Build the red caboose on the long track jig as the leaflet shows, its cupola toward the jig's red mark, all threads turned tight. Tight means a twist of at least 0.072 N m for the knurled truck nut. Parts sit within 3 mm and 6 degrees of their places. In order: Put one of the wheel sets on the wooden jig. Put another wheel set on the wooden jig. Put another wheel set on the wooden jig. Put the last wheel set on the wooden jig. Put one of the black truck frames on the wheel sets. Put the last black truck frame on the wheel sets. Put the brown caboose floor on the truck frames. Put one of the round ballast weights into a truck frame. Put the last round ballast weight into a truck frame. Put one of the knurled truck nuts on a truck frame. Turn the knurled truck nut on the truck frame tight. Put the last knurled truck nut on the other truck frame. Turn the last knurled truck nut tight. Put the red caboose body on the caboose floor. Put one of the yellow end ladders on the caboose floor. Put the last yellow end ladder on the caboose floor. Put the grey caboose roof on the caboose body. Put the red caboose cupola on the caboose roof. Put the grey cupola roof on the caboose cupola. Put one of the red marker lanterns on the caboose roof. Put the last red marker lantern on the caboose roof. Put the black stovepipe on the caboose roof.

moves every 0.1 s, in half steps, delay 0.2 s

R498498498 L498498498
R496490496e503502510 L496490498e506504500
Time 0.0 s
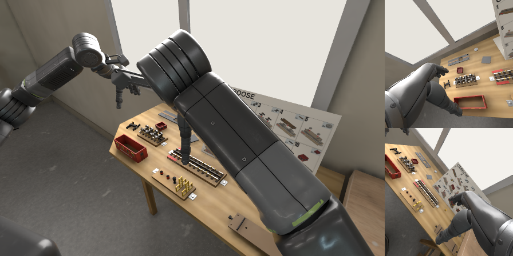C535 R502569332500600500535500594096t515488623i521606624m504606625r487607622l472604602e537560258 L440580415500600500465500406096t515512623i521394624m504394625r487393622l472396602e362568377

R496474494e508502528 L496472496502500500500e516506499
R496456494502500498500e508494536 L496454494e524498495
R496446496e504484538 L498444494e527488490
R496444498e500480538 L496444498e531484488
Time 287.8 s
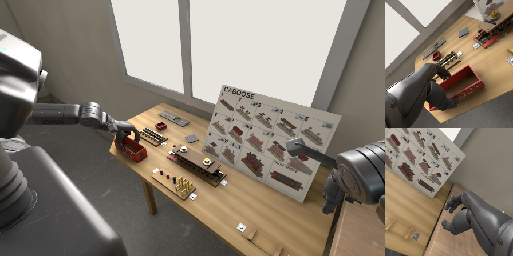C535 R573597312500600501564500576026t515526624i524567626m506567625r490540566l479539560e562565216 L429635415500600500436500423052t515489624i524421625m506422625r490460566l479461559e339571374

Lt501482497i499510499m500509498r500500497
Lt501483498r500500497l501499497
Lr500500497
Lr500500497l500500498
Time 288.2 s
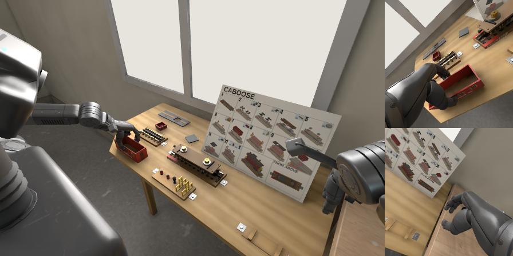C535 R573597312500600500564500576026t515526624i524567626m506567625r490540566l479539560e562565216 L429635415500600500436500423049t515485624i524421625m507421625r490460562l479461556e339571374

Ll500500498
Lr500499497l500500498
hold
hold
L500490500r499499499l500499499
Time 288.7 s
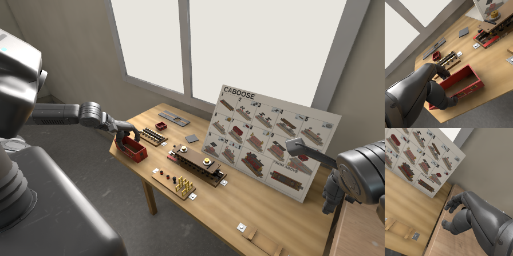C535 R573597312500600501564500576026t515526624i524567626m506567625r490540566l479539560e562565216 L429635415500600500436500423049t515485624i524422625m507421625r491459558l479460553e339571374

L500480500
L500470500
L506462498t502482497r500499499l500499499
L529456490
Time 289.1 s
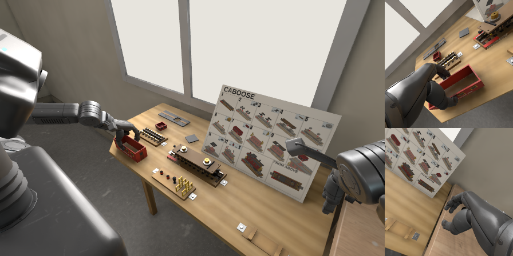C535 R573597312500600500564500576026t515526624i524567626m506567625r490540566l479539560e562565216 L429633415500600500436500423049t515485624i524422625m507421625r490458557l479459552e339571373

L559452480
L583452473500498502500
L594448470
L598448468e597546574
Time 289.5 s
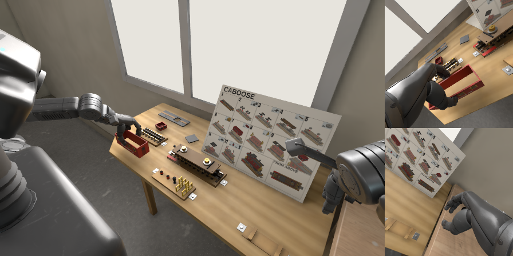C535 R573597312500600501564500576026t515526624i524567626m506567625r490540566l479539560e562565216 L437624412500600500436500423049t515485624i524422625m507421625r490458556l478458551e345577380

L598448466
L598450466
L600454466
L602460466
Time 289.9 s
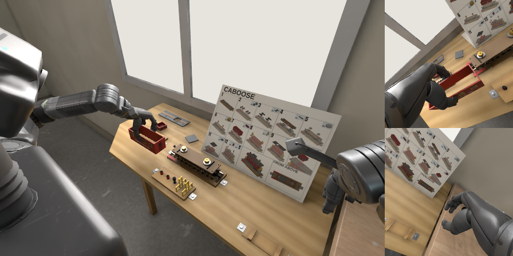C535 R574597313500600500564500576026t515526624i524567626m506567625r490540566l479539560e562565216 L457614405500600500437500423049t515485624i524422625m507421625r490458556l478458551e368585395

L602464464e626498535
Re498494500 L604472462e628492522
L604482464e625492511
L598504464500500498500e610504499
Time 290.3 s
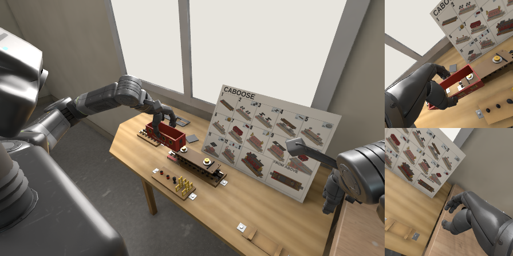C535 R574598313500600500564500576026t515526624i524567626m506567625r490540566l479539560e562565216 L478606398499600500437500423049t515485624i524422625m507421625r490458556l478458551e395585402

L586526469e590514493
L559550478e556526491
L531562488e524530493
L510552495
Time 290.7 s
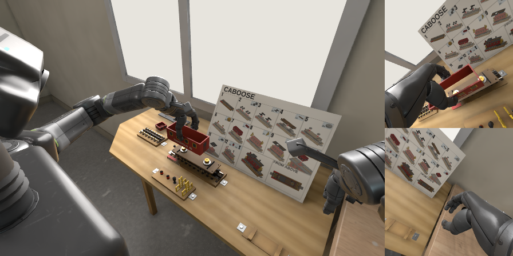C535 R574598312500600500564500576026t515526624i524567626m506567625r490540566l479539560e562565216 L498609391500600500437500423049t515485624i524422625m507421625r490458556l478458551e414587401

L500530498
L498514500
L498506500
L498502500
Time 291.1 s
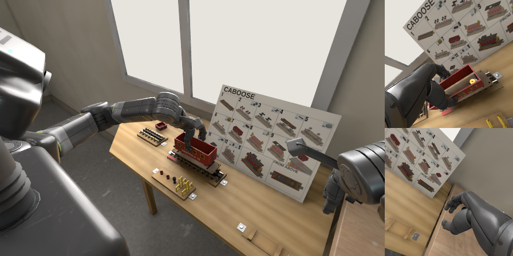C535 R574597313500600500564500576026t515526624i524567626m506567625r490540566l479539560e562565216 L501618390500600500437500423049t515485624i524422625m507421625r490458556l478458551e414591400

hold
hold
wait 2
L496498498
L494498498
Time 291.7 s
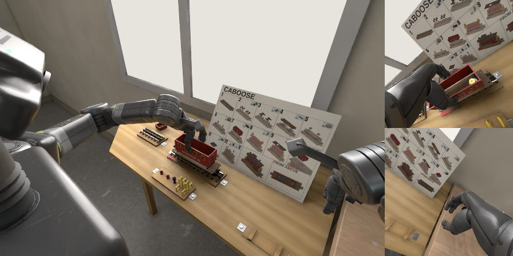C535 R574598312500600500564500576026t515526624i524567626m506567625r490540566l479539560e562565216 L501619390500600500437500423049t515485624i524422625m507421625r490458556l478458551e414592400

hold
L494496500
hold
hold
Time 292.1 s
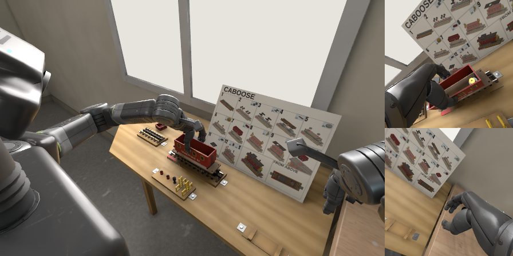C535 R574598312500600500564500576026t515526624i524567626m506567625r490540566l479539560e562565216 L500619390500600500437500423049t515485624i524422625m507421625r490458556l478458551e413592400

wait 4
L498500500498500500500
L498504500
L498508500498500500500
L498508500
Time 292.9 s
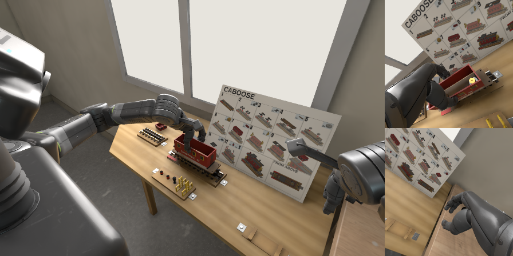C535 R574597312500600501564500576026t515526624i524567626m506567625r490540566l479539560e562565216 L500619390500600499437499423049t515485624i524422625m507421625r490458556l478458551e413592400

L498506500
L498506500
hold
L496502500
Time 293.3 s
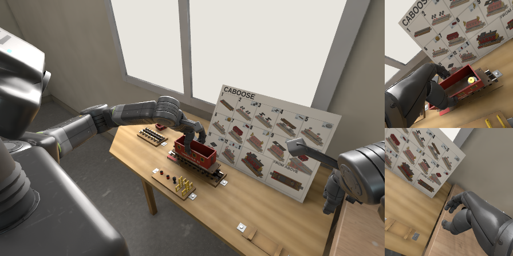C535 R574597312500600500564500576026t515526624i524567626m506567625r490540566l479539560e562565216 L500621390500600499437499423049t515485624i524422625m507421625r490458556l478458551e413593400

hold
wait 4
L498498500500502500500
L498500500500504500500t501486498i499507499m499506499r500499500
Lt500495500i500502500m500502500r500499500
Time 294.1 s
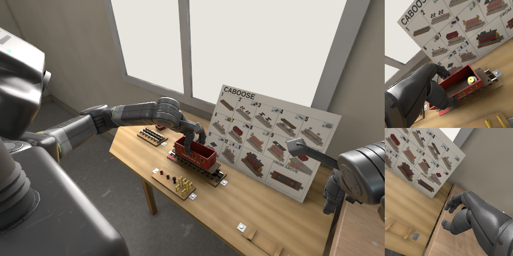C535 R574598312500600500564500576026t515526624i524567626m506567625r490540566l479539560e562565216 L500622390500600499436499423049t515485624i524422625m507421625r490458556l478458551e413593400

Lt500501500i500499500m500499500r500501500
Lt500501500i500499500r500501500
Lt500501500i500498500m500498500
Lt500502500i500498500m500497500
Lt500506500i500494500m500494500r500500501l500501501
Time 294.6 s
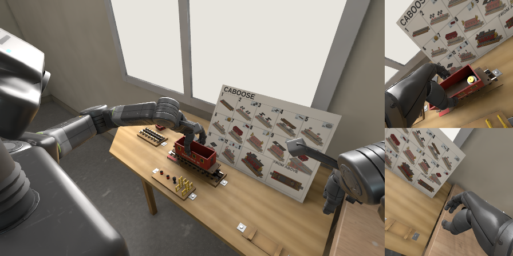C535 R574598312500600500564500576026t515526624i524567626m506567625r490540566l479539560e562565216 L500622390500600499435499424053t516488624i524419625m507419625r490458556l478458551e412594400

Lt500507500i500494500m500494500r500502503
Lt500505500i500495500r500501506l501502505
Lr500501504l501501504
L496496500r500500503l501502504
L496490500r500500502l500500504
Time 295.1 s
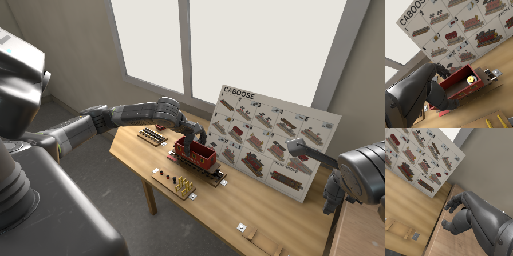C535 R574598312500600500564500576026t515526624i524567626m506567625r490540566l479539560e562565216 L500622390500600499435499424066t515494624i524413625m507413625r490460560l479460554e412594400

L496480500t500499500l500500504
L498468498r500500502
L498460498r500500502
L498464500r500500502
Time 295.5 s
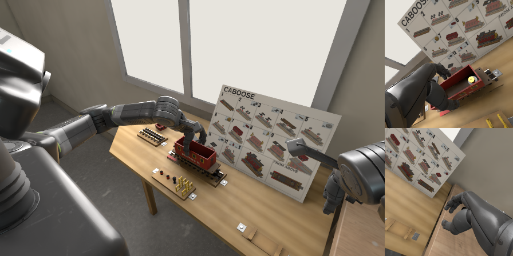C535 R574597312500600500564500576026t515526624i524567626m506567625r490540566l479539560e562565216 L500621391500600499435499424066t515494624i524413625m507413625r490460563l479461558e412593400

L496474500r500500502
L498484500
L498492500
hold
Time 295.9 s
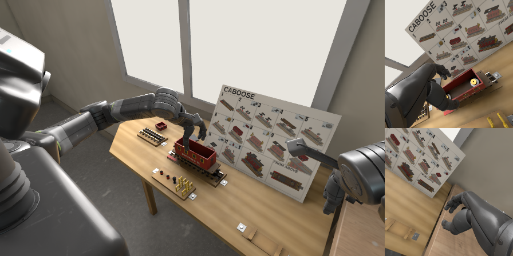C535 R574598312500600501564500576026t515526624i524567626m506567625r490540566l479539560e562565216 L500614390500600499435499424066t515494624i524413625m507413625r490460565l479461559e414590401

hold
Rt500499500i500502500
Rt500491502i499511502m499493496
Rt500477502i497525502m499481478
Rt500468500i495532499m500479462
Rt500470497i492527496m500487459
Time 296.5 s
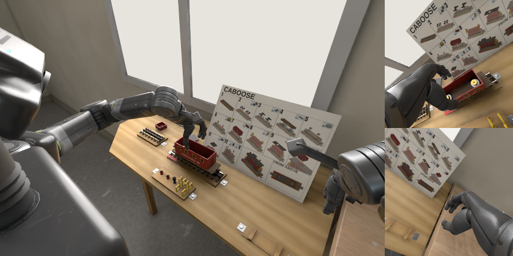C535 R574598312500600500564500576032t515522625i524574627m506563623r490540566l479539560e562565216 L500613390500600499435499424066t515494624i524413625m507413625r490460566l479461559e414589401

Rm501495472
Rm501498489
Rm501499495
hold
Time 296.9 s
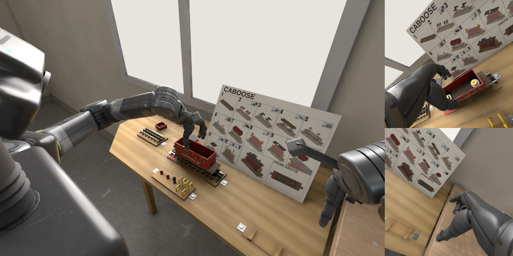C535 R574597312500600501564500576070t515489623i516604624m506545578r490540566l479539560e562565216 L500613390500600499435499424066t515494624i524413625m507413625r490460566l479461559e414589401

hold
hold
R475506512t500504501i500499500 L473492512i500502500m500501500
R448514527t500512501i500493501 L447484525t500497500
R420522543498498498500t500516501i500488501 L418474541t500491500i500505500m500504500r500500498l500500499
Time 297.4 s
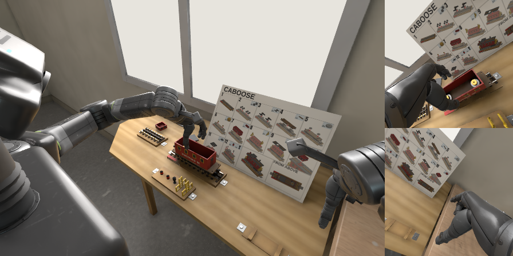C535 R574598313500600501565500576071t515488623i515604624m507544575r490540566l479539560e562565216 L500613390500600499435499424066t515494624i524413625m507413625r490460566l479461559e412589401

R407526552t500514501i500490500e518476563 L403470548t500498500i500501500m500501500r499500500l500501500e398478502
R403530554500500500500t500506500e519472575 L395468550r500500501
R403528552t500503500i500500499 L397466550502498500500i500498500l500500501
R403530552t500508500i500498500m500499499r500500499l500500499 L397468550
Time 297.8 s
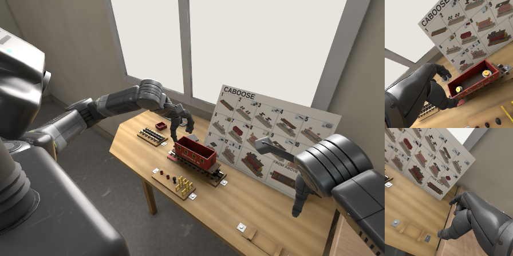C535 R558603322500600500564500577048t515504624i515590626m507544575r490540566l479539560e566560229 L483609399500600499435499424058t516489625i524416625m507416625r490460565l478461559e392586401

R401532554t500502500r500501500l500499500 L397468550
R401532554t500503500i500497500l500500499e499482622 L397466552
R403530552t500508500i500490500m500500498r500500499l500500499e488484627 L401468550
R403530552t500499500i500501500m499500500r500500501l500501500e480492629 L416472541
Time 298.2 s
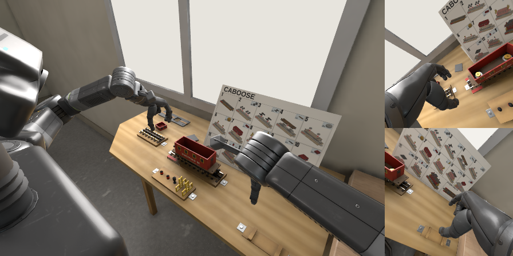C535 R538610333500600500564500577042t515509624i515589626m507543574r490540566l479539560e568557252 L462602410500600500436500423061t515491624i524415625m507415625r490460566l478461560e370582396

R403530552t500497500i499500500m500500501l500500501e470500632 L438480530502498500500
R405530552i500503500r500500501e460500629 L469488514
R407530552 L490494503
R407532552
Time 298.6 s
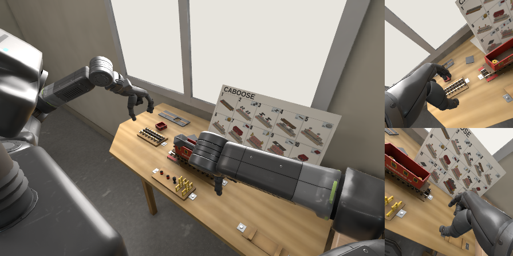C535 R520615343500600500564500577040t515510625i515586626m506543574r490540566l479539559e564556272 L448598417500600500436500423061t515491624i524415625m507415625r490460566l478461560e359579391

R409530550
R422524541
R440518530e450510563
R469512514502502500500
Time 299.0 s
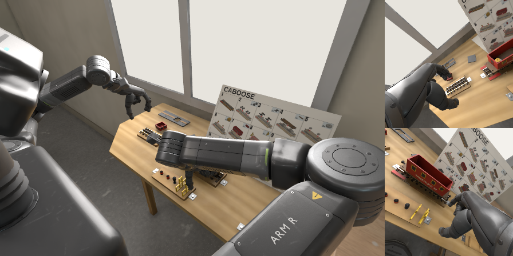C535 R499623355500600499564500577042t515507624i515586626m507543574r490540566l479539560e550559300 L446597418500600500436500423061t515491624i524415625m507415625r490460566l478461560e358578390

R490510503
R502506498
hold
hold
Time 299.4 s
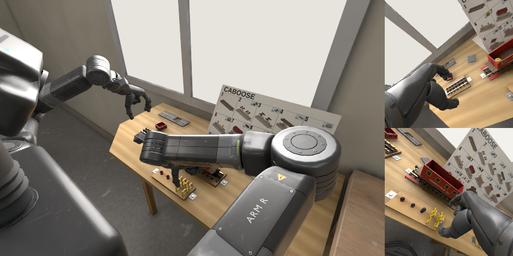C535 R493625358500600500565500576042t515507624i515586626m507543574r490540566l479539560e546560305 L446597418500600500437500423061t515491624i524415625m507415625r490460566l478461560e358578390

hold
hold
hold
R502498496
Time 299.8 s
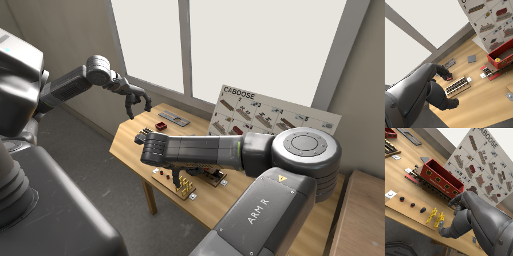C535 R493626358500600500565500576042t515507624i515586626m507543574r490540566l479539560e546560305 L446597418500600500436500423061t515491624i524415625m507415625r490460566l478461560e358578390

R502496494 L504498496
hold
hold
hold
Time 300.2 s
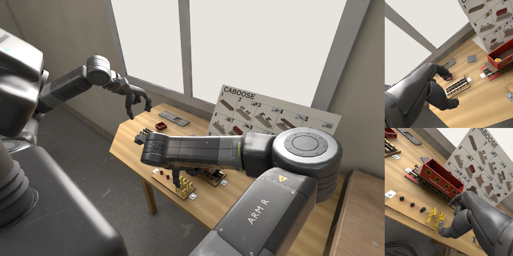C535 R493626358500600500565500576042t515507624i515586626m507543574r490540566l479539560e547560304 L447598418500600500437500423061t515491624i524415625m507415625r490460566l478461560e358578390

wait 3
R500512498
R500528498
R500540498
R500540498500500500500
R500536498
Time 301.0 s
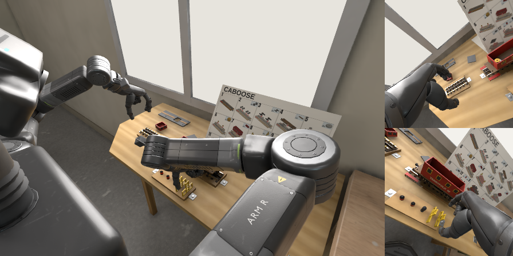C535 R493630358500600500565500576042t515507624i515586626m507543574r490540566l479539560e546564305 L447598418500600500437500423061t515491624i524415625m507415625r490460566l478461560e358578390

R500528498t500503500i500499500
R500518498t500505500i500496500
R500510496e494500504
Rt500504500i500496500
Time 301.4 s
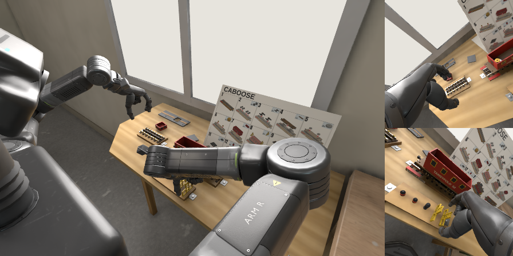C535 R493637358500600500565500576041t515508624i515586626m507543574r490540566l479539560e546568306 L447598418500600500437500423061t515491624i524415625m507415625r490460566l478461560e358578390

R502498498t500503500i500496500
Rt500503500i500496500
Rt500503500i500495500
Rt500504500i500495500
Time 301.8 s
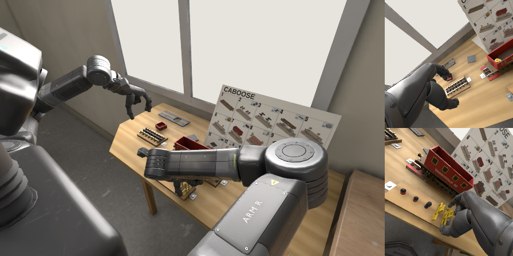C535 R493638358500600500565500576034t515513624i515581626m507543574r490540566l479539560e546567306 L447598418500600500436500423061t515491624i524415625m507415625r490460566l478461560e358578390

Rt501500500i500499500
Rt500504499i500495499m500500499r500500499l500500499
Rt501507499i501493499m500500497r500500497l501500497
hold
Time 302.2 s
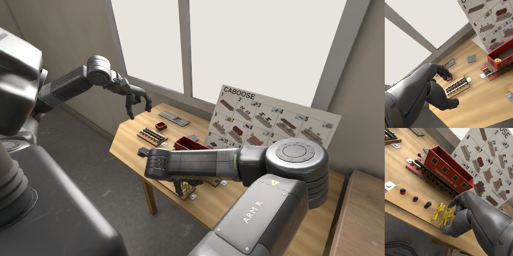C535 R493638358500600500565500576032t515514625i515578626m507543574r490540566l479539560e546567306 L447598418500600500437500423061t515491624i524415625m507415625r490460566l478461560e358578390

Rt500509499i500493499m500500497r500500497
Rm500500497r500500497l500500497
Rm500500497
Rm500500497r500500497
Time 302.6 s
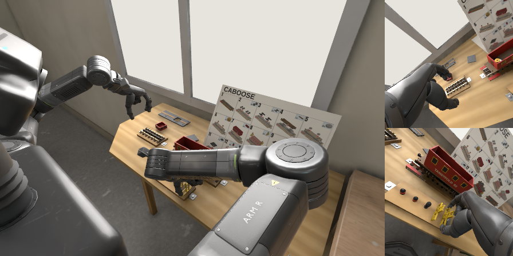C535 R493638358500600500565500576031t515515624i515577625m507543571r490540563l479539557e546567306 L447598418500600500437500423061t515491624i524415625m507415625r490460566l478461560e358578390

Ri501492499m500500497r500500497l500501498
hold
Rm500500497r500501498l500501498
hold
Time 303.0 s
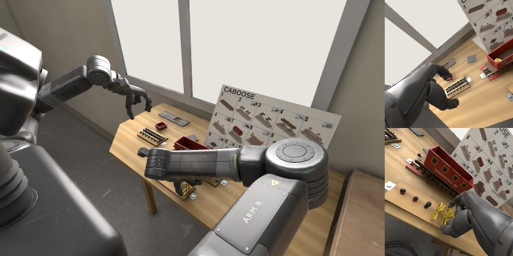C535 R493638358500600500565500576030t515515624i515577625m507543567r490540559l479540554e546567306 L447598418500600500437500423061t515491624i524415625m507415625r490460566l478461560e358578390

R500494498
R500488498t500507499m500501499r499501499l500501499
R500480498
R500474498
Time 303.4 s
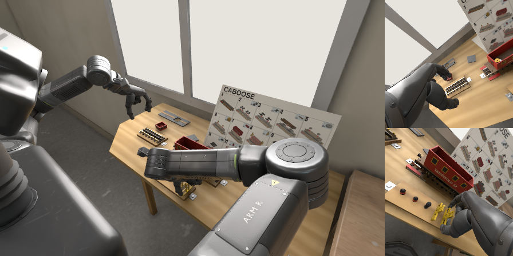C535 R493637358500600500565500576031t515515624i515577625m507544565r490541558l478541552e546567306 L447598418500600500437500423061t515491624i524415625m507415625r490460566l478461560e358578390

R500466496
R502456496
R506440502
R514416507e505450482
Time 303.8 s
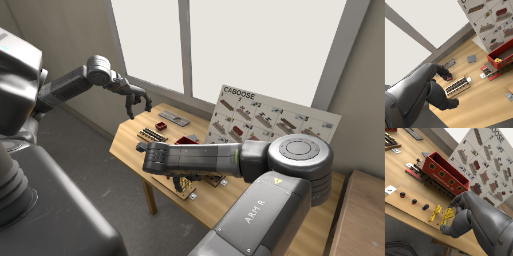C535 R493632358500600500565500576031t515514624i515577625m507544564r490542557l478541552e546565306 L447598418500600500437500423061t515491624i524415625m507415625r490460566l478461560e358578390

R529402518e508440473
R548398529
R565416540
R579438551500500500500 L502496498
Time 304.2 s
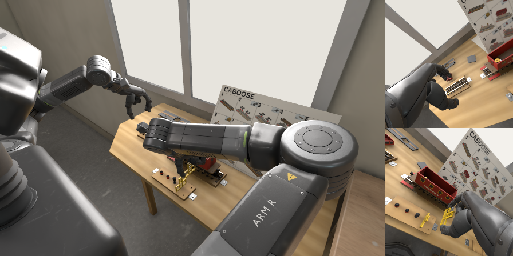C535 R499612362500600500565500576031t515514624i515577625m507544564r490542557l478541552e549553300 L447598418500600500437500423061t515491624i524415625m507415625r490460566l478461560e358578390

R583480553
R575528548500500498500
R554568533e508536504
R529586518
